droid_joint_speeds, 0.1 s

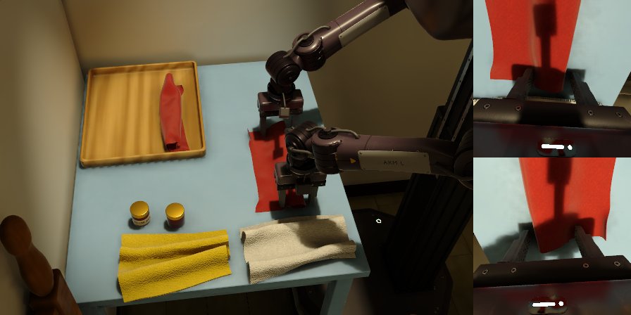R joints -17 6 -13 87 -4 -69 -72, 318 -167 16, -1 0 -100, 100 0 -1, 70. L joints -5 13 -37 81 -20 -68 -33, 315 70 16, 0 0 -100, -100 0 0, 60. Torso joints 944. Base. Camera 550 808 1039, -8 -65 -75, -99 12 0

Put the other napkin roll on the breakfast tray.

[0.04, -0.01, 0.00, -0.07, -0.01, 0.03, 0.00, 0.36, 0.02, -0.01, -0.01, -0.06, 0.01, 0.03, -0.01, 0.45, 0.000, 0.000, 0.000, 0.00]
